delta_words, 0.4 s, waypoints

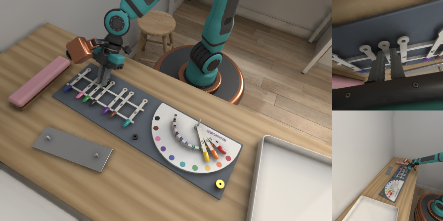R -197 626 528, -30 82 -49, 86 0 -52, 11. Camera 653, 6 84 54, 100 -7 0

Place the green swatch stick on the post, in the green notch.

R right 5 up 32 near 3 ccw 1 close 4
